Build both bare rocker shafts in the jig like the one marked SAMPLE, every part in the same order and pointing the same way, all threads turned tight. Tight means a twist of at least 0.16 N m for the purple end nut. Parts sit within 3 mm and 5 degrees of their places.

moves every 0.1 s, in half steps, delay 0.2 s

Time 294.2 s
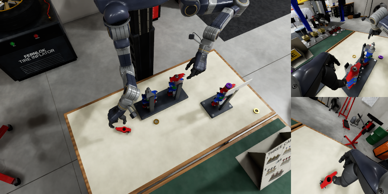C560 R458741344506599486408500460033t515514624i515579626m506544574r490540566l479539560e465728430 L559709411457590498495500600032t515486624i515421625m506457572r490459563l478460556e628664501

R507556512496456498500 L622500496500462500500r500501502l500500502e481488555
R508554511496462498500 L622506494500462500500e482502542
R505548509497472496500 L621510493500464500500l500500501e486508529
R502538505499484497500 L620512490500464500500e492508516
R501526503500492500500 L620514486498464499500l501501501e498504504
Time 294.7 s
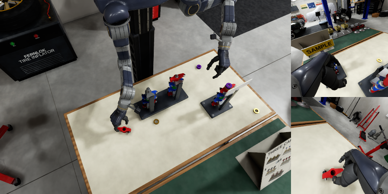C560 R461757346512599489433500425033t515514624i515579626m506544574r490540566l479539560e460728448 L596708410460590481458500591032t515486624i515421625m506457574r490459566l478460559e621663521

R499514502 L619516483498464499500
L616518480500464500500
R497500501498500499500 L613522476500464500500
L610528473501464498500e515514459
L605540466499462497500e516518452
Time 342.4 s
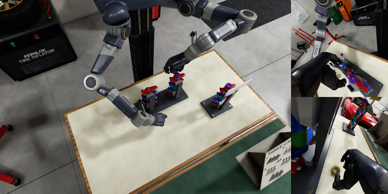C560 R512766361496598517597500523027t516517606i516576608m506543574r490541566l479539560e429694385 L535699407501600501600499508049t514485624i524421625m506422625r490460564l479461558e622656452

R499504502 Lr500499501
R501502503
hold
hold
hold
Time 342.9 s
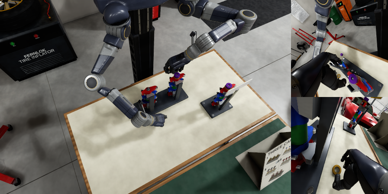C560 R512768361496599517597500523027t516518606i516577608m506543574r490541566l479539560e429695385 L535699407501600501600499508049t514485624i524421625m506422625r490460566l479461560e622656452

R500512500
R499526497
R500526500
R499518502e508504497
R499512502500500500500
R499508502
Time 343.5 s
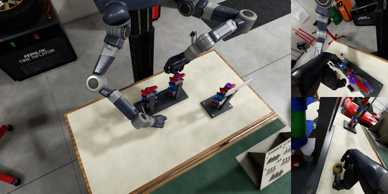C560 R512773361496598517597500523027t516518606i516577608m506543574r490541566l479539560e431697386 L535699407501600501600499508049t514485624i524421625m506422625r490460566l479461560e622656452

R501504503
hold
hold
Rt500504500i500496500
Rt500505500i500495500
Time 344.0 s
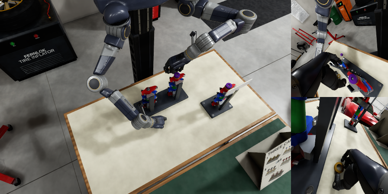C560 R512774361496598517597500523027t516518606i516577608m506543574r490541566l479539560e432697385 L535699407501600500600499508049t514485624i524421625m506422625r490460566l479461560e622656452

hold
Ri500495500 L499498502
Ri500495500
Rt500502500i500495500
Rt500499500i500499500
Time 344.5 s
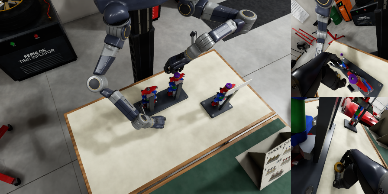C560 R512774361496598517597500523020t516522606i517569608m506543574r490541566l479539560e432697385 L535699407501600501600499508049t514485624i524421625m506422625r490460566l479461560e622656452

Rt500501500i500498499m500501498r500500499l500500499
Rt500503499i501497498m500500497r500500497l500500497
Rm500500497l501500497
Rt500504499i501495499m500500497r500500497
Rm500500497r500500497l501501498
Rm500500497l500500498
Rm500500497r500500497l500500498
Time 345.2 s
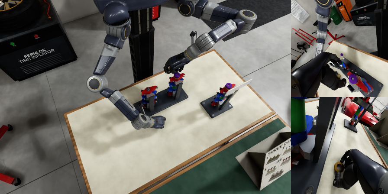C560 R512774361496598517597500523018t517523606i517569607m506543570r490540562l479539556e432697385 L535699407501600501600499508049t514485624i524421625m506422625r490460566l479461560e622656452

Rm500500497l500500498
Rm500500497r500501497l500501498
R499500502
R499490502m500501498r500501498l500501498
R499478502
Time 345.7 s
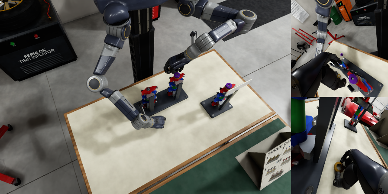C560 R512774361496598517597500523018t517523606i517569608m506543565r490541558l478540553e432697385 L535699407501600501600499508049t514485624i524421625m506422625r490460566l479461560e622656452

R499464502t500501499i501495498r500501499l500501499
R500454504500502500500t500500499i500496499m500500501r500501501l501500501
R498440508500506500500m500500503r500500502l501500502e476472495
R495424511500508500500l501499502e467464495
R493402514500510500500m500500503r500500502l500499502e459456498
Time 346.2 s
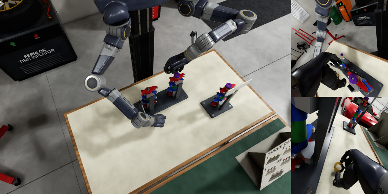C560 R512766361496598517598500522019t517523606i517569608m506544564r490542557l479541552e428693385 L535699407501600501600499508049t514485624i524421625m506422625r490460566l479461560e622656452

R492384521500514500500e455450501
R490376526500516500500t500502499i501496498m500499500e454444505
R486376529502518501500t500503499i501495498m500500499r500500499l500501499e455442507
R483380536502522501500m500500498r500500498e454442514
R480388546500524500500i501494498m500501498l500501498e451442523
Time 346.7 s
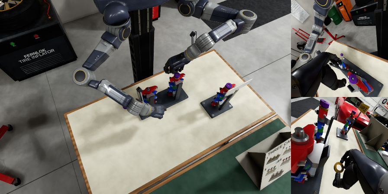C560 R510737366498599517600500509019t517523606i517568608m506544567r490542560l478540554e415679386 L535699407501600501600499508049t514485624i524421625m506422625r490460566l479461560e622656452

R478406556501526498500t499503499m500500497r499501498e451450534
R474428559503528499500m500501498l500501498e454456540
R476454555502526501500r500501498
R479476550502524501500
R481496544502520501500
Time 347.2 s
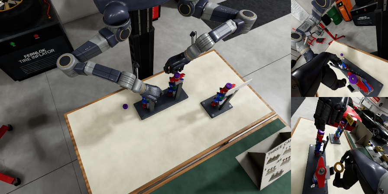C560 R505713377502599517599500488019t517523607i517568608m506545564r490542557l478542552e404667393 L535699407501600501600499508049t514485624i524421625m506422625r490460566l479461560e622656452

R484510539500516500500
R490518526i501495498m500500499
R496520514500504500500t500501499i501497499m500499501r500500501l501499501
R499512506i500497499m500499502r500499502l501499502
Rm500499503r500499503l501499503
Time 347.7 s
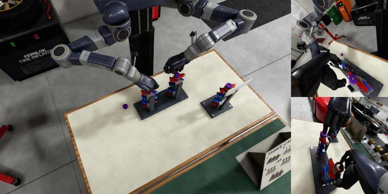C560 R500713388505599516596500471019t517523607i517569608m506545563r490543556l478542551e396666404 L535699407501600501600499508049t514485624i524421625m506422625r490460566l479461560e622656452

Rm500500503
hold
R499500502
R497510501
R496522500
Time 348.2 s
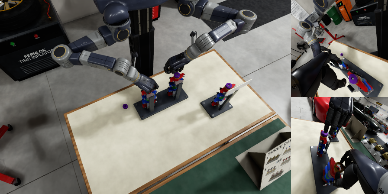C560 R500714388505598517596500471019t517523607i517569608m506544567r490542559l479541554e396666404 L535699407501600501600499508049t514485624i524421625m506422625r490460566l479461560e622656452

R497526501m500499501r500499501l500499501
R499524502e501510503
R501514503e497504501
R501504503
hold
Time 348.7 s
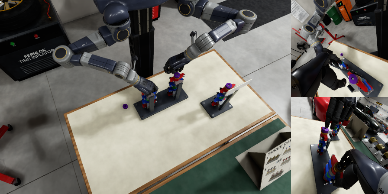C560 R499719388505598517596500470018t517523607i517569608m506543568r490541560l478540555e396669406 L535699407501600501600499508049t514485624i524421625m506422625r490460566l479461560e622656452

hold
Rt499500500i500498500
R499496502499500497500t499500500i500499500 L499500502499498502500
R499488502t500499500i500501500 L492504503499496502500
R499478502t500497500i500503499 L480510506499494502500
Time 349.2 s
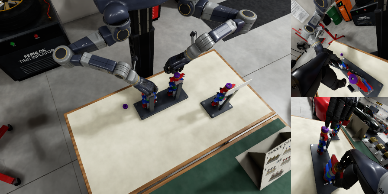C560 R499720388505598517596500471019t517523607i517569608m506543568r490541560l478540555e396669406 L535699407501600501600499508049t514485624i524421625m506422625r490460566l479461560e622656452

R498468499t500496500i500504500 L461520508500490500500e488494479
R496464494t499495500i499507500m500500502r500500502l500500502 L444530507500484500500e480488466
R490472471504504500500m500500504e499484493 L428540508500478500500e473486454
R479482446507506499500m500500504r500500503 L416546509500472500500
R468492418508508497500m500500503l500500502 L413548510499472502500
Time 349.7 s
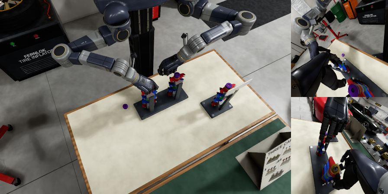C560 R498712385506598517595500469028t516517607i516576608m506543570r490541562l478540556e395666406 L523706408500600501598500521049t514485624i524421625m506422625r490460566l479461560e618654445

R460504402509512495500m500500502r500500502 L416550509499474502500
R456516393509512495500r500500502e510518487 L422546505497476501500
R453524394509512495500m500500501l501500501e514514480 L428542503498478499500
R457530400508512497500e519518474 L437540501500480500500
R461534409508512497500r500499501 L446538501499480502500
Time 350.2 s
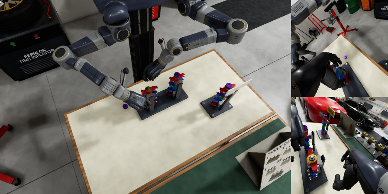C560 R487714358512596525592499460029t516517607i516577608m506543574r490541565l478540558e397670403 L500719409500600501590499543049t514485624i524421625m506422625r490460566l479461560e601654428

R470530424506510496500l500499501 L446540497497480501500
R476524442504508497500 L439548493498478499500
R484516464502504501500 L426560483500472500500e414558471
R490510480502504501500 L420570473499468502500
R495504491500502500500 L421578461497468501500
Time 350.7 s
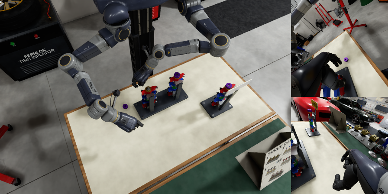C560 R480722339517594530588499453029t516517607i516577608m506543574r490540566l479539560e403675397 L483732406500600501580499561049t514485624i524421625m506422625r490460566l479461560e582668418

L426582451498468499500e402560498
L436580448500468500500e407550505
L448576447499472502500e420542511
L462566453497480501500e437530512
L475554464497486501500
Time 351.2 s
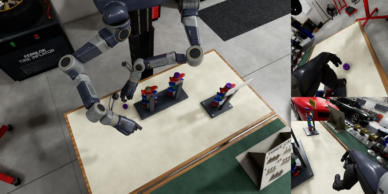C560 R479723338517594530588499452029t516517607i516577608m506543574r490540566l479539560e404675397 L464754393501600501559499581049t514485624i524421625m506422625r490460566l479461560e557683418

L486540478497490501500
L495526491
L500512500
L502502501
hold
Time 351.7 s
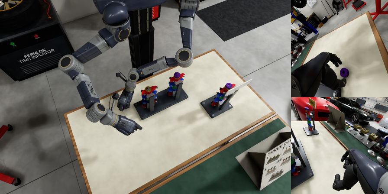C560 R479723338517594530588499452029t516517607i516577608m506543574r490540566l479539560e404675397 L460764387501600500553500585049t514485624i524421625m506422625r490460566l479461560e549688420

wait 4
R503498504 L501496503
hold
hold
hold
L501510503t501495500i500505500m501505500
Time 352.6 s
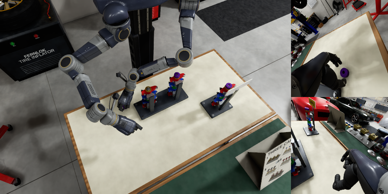C560 R480723338517594530588499452029t516517607i516577608m506543574r490540566l479539560e404675396 L460764387500600500553500585049t514485624i524421625m506422625r490460566l479461560e549688420

L501522503501500503500
L500524504i500505500m500505500
L501518503500500500500t500496500i500505500m500505500
L499510502i500505500m500505500
Lt500497500i500505500m500505500
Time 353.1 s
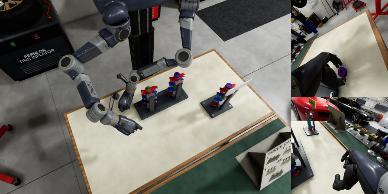C560 R480723338517594530588499452029t516517607i516577608m506543574r490540566l479539560e404675396 L460769387500600500553500585037t515480624i524427625m506428625r490460566l479461560e548690422

Lt500497500i500505500m500505500
Lt500497500i500505500m500505500
Lt500501500i500505500m499500500
Lt500499500i499501500m500501500
Lt501492499i499502499m500503499r500500499l500500499
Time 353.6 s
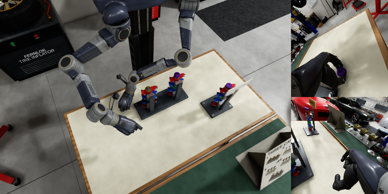C560 R480723338517594530588499452029t516517607i516577608m506543574r490540566l479539560e404675396 L460769387500600500553500585029t515478624i524434626m506434626r490460566l479461560e548690422

L501496503t501487498i499504499m500506498r500500497l501500497
L501488503t501490498i499504499m500505498
L501478503t500490498i499505499r500500497l501499497e503486493
L504468502r500500497e505480489
L505458503500498500500m500505498r500500497l500500498e510480489
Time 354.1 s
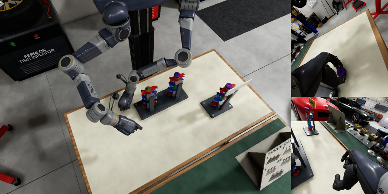C560 R480723338517594530588499452029t516517607i516577608m506543574r490540566l479539560e404675396 L460768387500600500553500585027t515476624i524434626m506434625r490460564l479461557e548690422

L510444502500496500500t501489498r500500497l500500498e517478488
L518432500500492500500e525472485
L529414498500488500500m500506498r500500497l500499498e530466483
L538398498500484500500t501487497i499506498l500499498e537458482
L544388496500482500500t501486496i499507498m500507497r499499498l500499498e536452484
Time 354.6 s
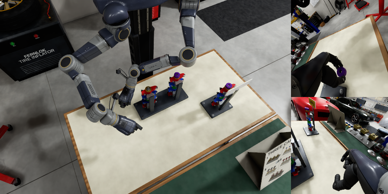C560 R480723338517594530588499452029t516517607i516577608m506543574r490540566l479539560e404675396 L464750387499600500548500588027t515476624i524434626m506434625r491460559l479460553e555682417

L546386497501480498500t501485496e534448485
L550386497501478498500r500499499l500499499e535446488
L556390498500476500500r500499499e535450492
L563394499500476500500e537452496
L571400500503474499500e540456499
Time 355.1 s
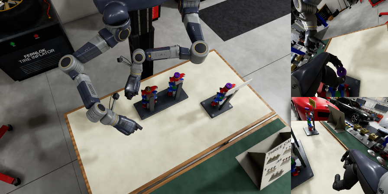C560 R479722338517594530588499452029t516517607i516577608m506543574r490540566l479539560e404675397 L477720385499600500529501596026t515476624i524434625m507434625r490459557l478458551e565668414

L581412503503470499500r500498499e545460504
L585428507501470498500e548464507
L582452510501474498500e546474511
L571472509500478500500
L548488507500484500500
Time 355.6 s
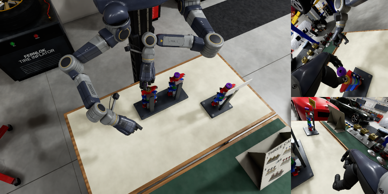C560 R480723338517594530588499452029t516517607i516577608m506543574r490540566l479539560e403675397 L498699386500600500504500600026t515476624i524434625m507434625r490457556l478458551e578658416

L528498507501490498500
L513500506
hold
hold
hold
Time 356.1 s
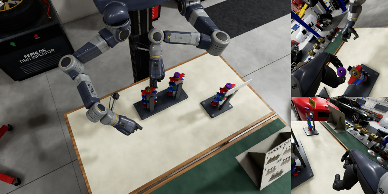C560 R479723338517594530588499452029t516517607i516577608m506543574r490540566l479539560e403675397 L506698387500600500496500600026t515476624i524434625m507434625r490457556l478458551e583658417

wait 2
B501502496
B503508483
B507516466
B511523451
B513528441
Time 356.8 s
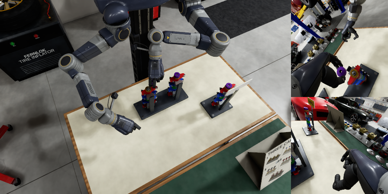C560 R475723339519594529585499448029t516517607i516577608m506543574r490540566l479539560e403675402 L504698387500600500501500600026t515476624i524434625m507434625r490457556l478458551e583658413

B514531436
B514530436
B512526443
L497500501 B509521455
B506514471
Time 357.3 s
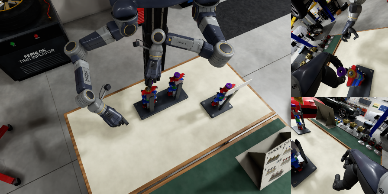C560 R462722348524594524571500430029t516517607i516577608m506543574r490540566l479539560e405675426 L501698388500600500524500597026t515476624i524434625m507434625r490457556l478458551e582658396

B503505487
hold
hold
hold
Lt500486496i500507498m499507498
